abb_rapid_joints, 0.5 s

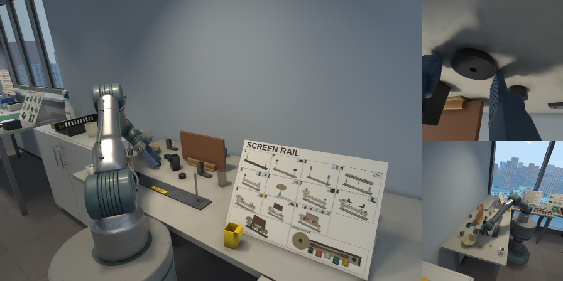R joints -68 53 75 -43 63 126, 418 550 19, 54 -29 -79, 54 84 7, 67. Torso joints 63. Base. Camera -128 -716 588, 55 77 -34, 80 -60 -7
MoveAbsJ [-67.8,53.4,75.0,-43.2,63.4,126.1], vmax, fine, tool0;
g_MoveTo 67.1;
Set_torso [63.4];
Set_base [0.0,0.0,0.0];

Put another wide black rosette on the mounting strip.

MoveAbsJ [-67.8,52.6,75.3,-42.8,63.7,125.6], vmax, fine, tool0;
g_MoveTo 46.1;
Set_base [0.1,-0.2,0.0];
